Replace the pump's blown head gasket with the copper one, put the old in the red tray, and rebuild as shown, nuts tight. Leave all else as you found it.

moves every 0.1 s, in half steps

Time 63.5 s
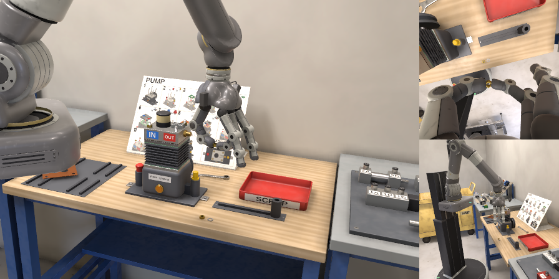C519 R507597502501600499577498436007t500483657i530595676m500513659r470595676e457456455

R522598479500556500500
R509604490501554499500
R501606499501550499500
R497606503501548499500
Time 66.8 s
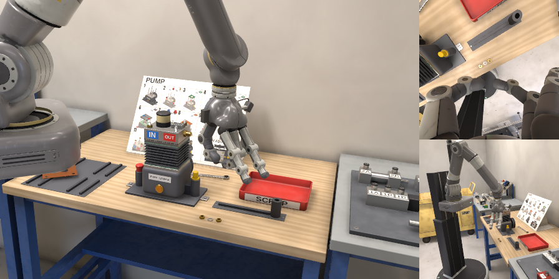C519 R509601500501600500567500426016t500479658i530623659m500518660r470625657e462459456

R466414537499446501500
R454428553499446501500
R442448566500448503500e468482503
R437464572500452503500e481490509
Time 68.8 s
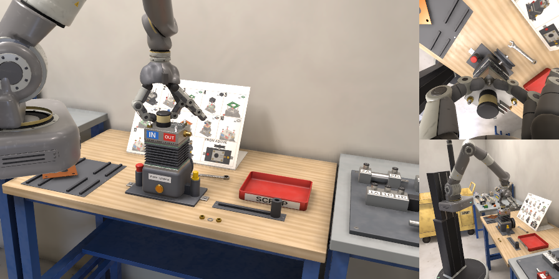C519 R465592551500600500594500535016t500479658i530624658m500518660r470624657e457460476

hold
R500500500
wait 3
R500502500
hold
R500502500
hold
hold
Rt500505500i500501499m500496500
hold
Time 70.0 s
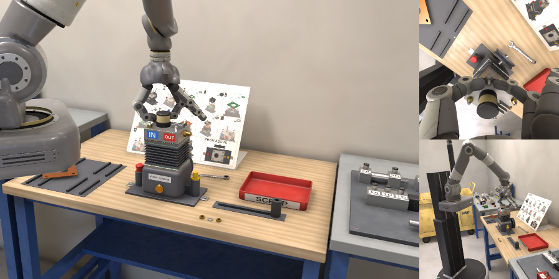C519 R465593551500600500594500535012t500481658i530623658m500516660r470624657e457460476

Rm500496500
Rt500504500m500496500
Rt500500501m500499500
Rt500500499i500501499m500498499r500499501
Rt500502498i500497502m500495497r500494505
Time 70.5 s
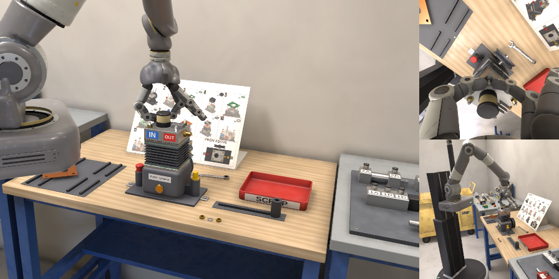C519 R465592551500600500594500535008t500483658i530622659m500514660r470624657e457460476

Ri500493506r500493506
Ri500492507m500494498r500492506
Ri500494505r500492506
R500498500i500495504r500492506
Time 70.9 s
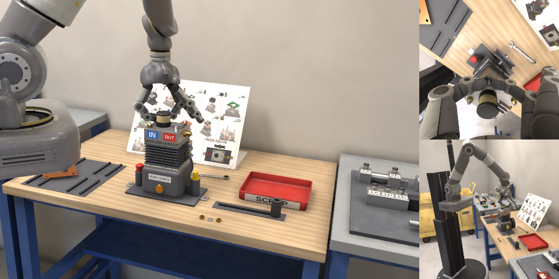C519 R465593551500600500594500535008t500483657i530613667m500514660r470615665e457460476

R500496500i500496503r500492505
R500492500i500497502r500492505
R500486500r500492505
R500482500i500499501r500492505
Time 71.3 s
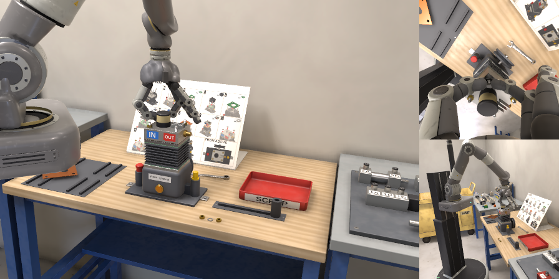C519 R465591551500600500594500535008t500483658i530608670m500514660r470605671e456459475

R500480500i500499501m500495497r500493504
R500468500
R501450499
R505432491500504500500
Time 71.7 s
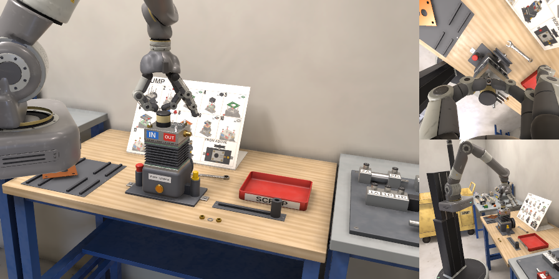C519 R465583551500600500594500535008t500483658i530607671m500514660r470599675e452456472

R513418482500510500500r500498501e459468459
R531432466500522500500e461472456
R554470444499536501500
R568508432499544501500
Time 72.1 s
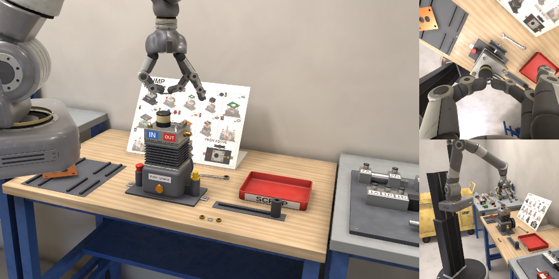C519 R472570543501600500598499519008t500483658i530607671m500514660r470597676e444450463

R569534430500546500500
R566546431500546500500
R565550432500546500500
R566550431500544500500
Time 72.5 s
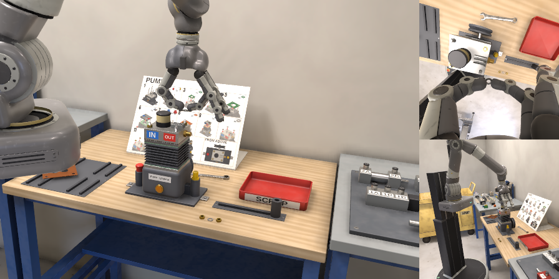C519 R486579528500600500598500483008t500483658i530607671m500514660r470597676e446451460

R566550431500544500500e535516483
R565548432499544499500e537518483
R566548433499544499500
R565552435500546497500
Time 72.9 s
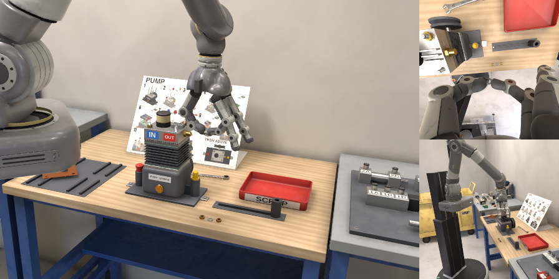C519 R501590512499600500587501450008t500483658i530607671m500514660r470597676e455455456

R560560438500548497500
R553570445499548499500
R543582456500550500500
R531594469501550499500
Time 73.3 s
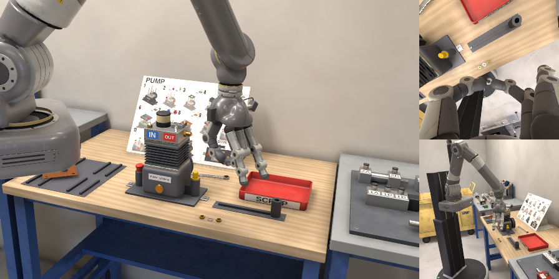C519 R513606500499600500562501421008t500483658i530607671m500514660r470597676e466462456

R518600481500548497500e555550529
R507602493499546499500e553554540
R501602501500544497500e547558549
R500594503500540497500
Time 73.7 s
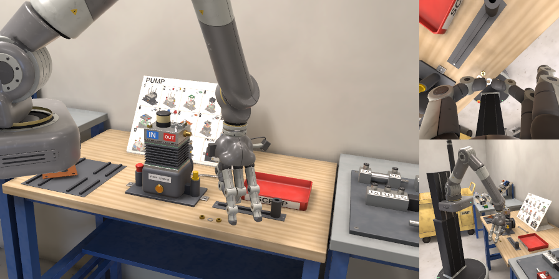C519 R516629497499600500529501404008t500483658i530607671m500514660r470597676e479475463

R499580501500534497500
R499560501500522497500
R499540501499510499500
R500524500
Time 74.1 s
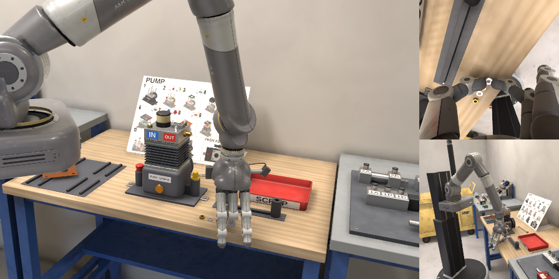C519 R516643497500600500511500401008t500483658i530607671m500514660r470597676e484484471

hold
hold
hold
hold
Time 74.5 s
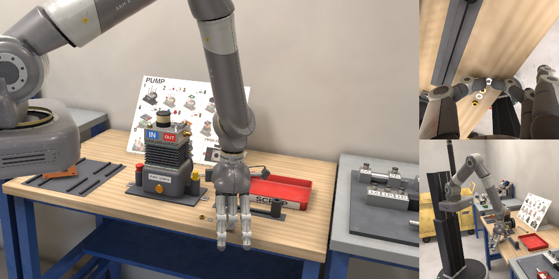C519 R516645497500600500512500401008t500483658i530607671m500514660r470597676e485485472

Rt500502499m500497498
Rt500500499m500499500
Rt500498500m500502500
Rt500497500m500503500
Rt500495500i500503498m500506500r500505497
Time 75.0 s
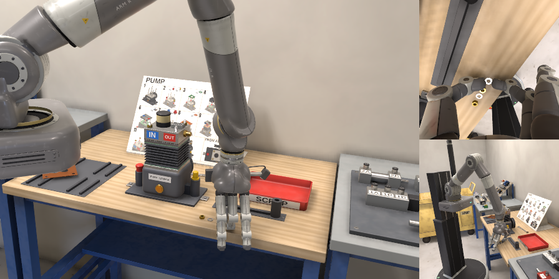C519 R516644497500600500512500401012t500481657i530607671m500516660r470597676e485485472

Ri500509494r500515491
Ri500512491r500516490
Ri500510492r500516489
R500492500i500509493r500514490
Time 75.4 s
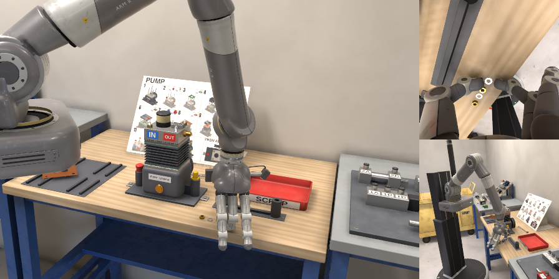C519 R516644497500600500512500401018t500478657i530618663m500520660r470616664e485485472

R500476500t500500501i500505496r500510492
R500454500i500505496r500506495
R497436500i500503497r500502498
R497418503r500505496e463446463
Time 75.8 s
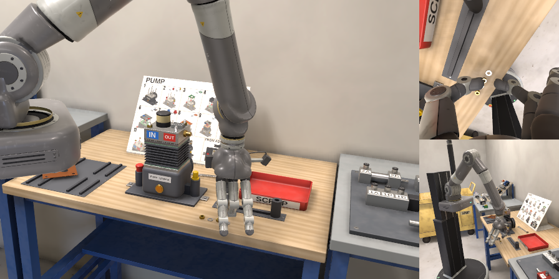C519 R515633497500600500512500401019t500478658i530623658m500520660r470622660e480478469

R497404503500498500500i500502498e454440461
R492400509501494501500r500502498
R484400523501488501500
R473408538499482501500
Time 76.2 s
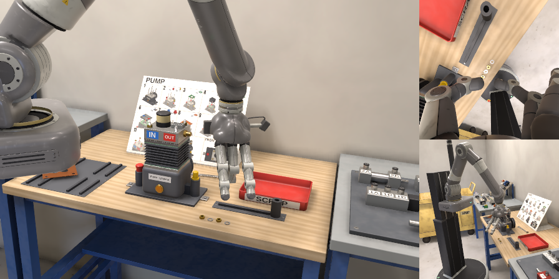C519 R513610501501600500518500402019t500478658i530624657m500520660r470625657e468464462

R466416553499476501500
R458428564499470501500
R451440572499466501500
R447446576499464501500
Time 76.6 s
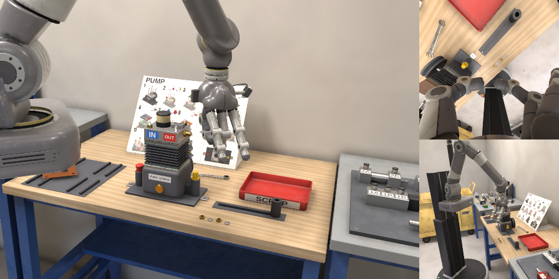C519 R503595515501600499541499409019t500478658i530624657m500520660r470625657e456456464

R448448577499464501500e472486513
R448448577499464501500e476490511
R450448576500464500500e477490514
R447456576500464500500e481494518
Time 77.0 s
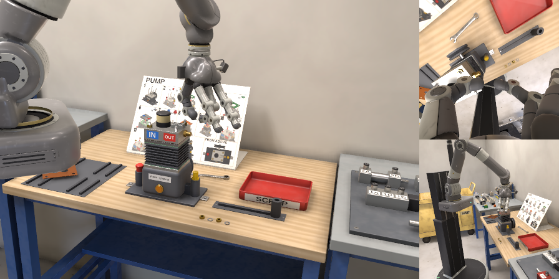C519 R492583533502600499565498424019t500478658i530624657m500520660r470625657e449453467

R447464576499464499500e488500522
R456494563500470500500
R474532541500482500500
R488550519500492500500
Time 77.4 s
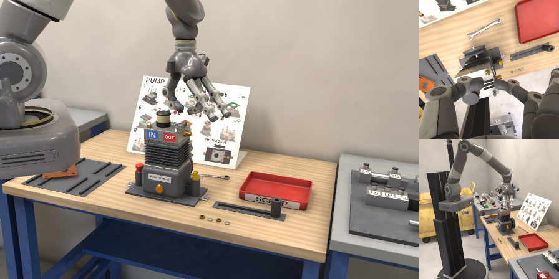C519 R484585545503600498578497438019t500478658i530624657m500520660r470625657e450455473

R496544507501496501500
R499530501
R500520497
R501512499
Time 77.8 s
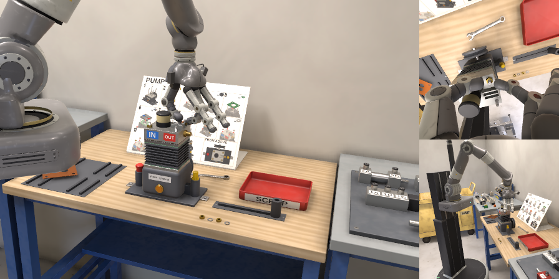C519 R483591545502600498579497438019t500478658i530624657m500520660r470625657e454458476

R500506500
hold
hold
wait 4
R493500502500500503500
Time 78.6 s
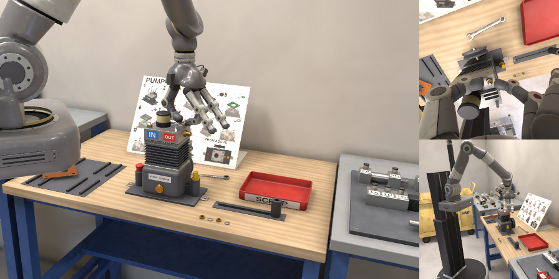C519 R483592545502600499579497438019t500478658i530624657m500520660r470625657e454458476

R487500505503500506500
R495500514
R501500523
R494502527
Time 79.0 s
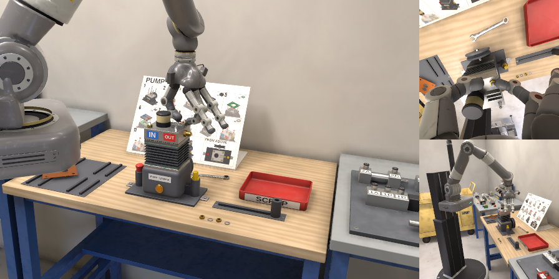C519 R483591548500600500579500438022t500478658i530624657m500523661r470625657e455459477

R490502526m500496499
R516502518m500493498
R548502506m500492498
R550500475m500497499
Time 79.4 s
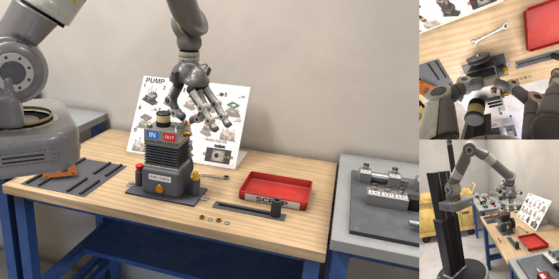C519 R487592551500600500579500438018t500478658i530624657m500519660r470625657e458461479

R523500451m500501500
R490498464e492486476
R471498487e488488489
R468504482e485488492
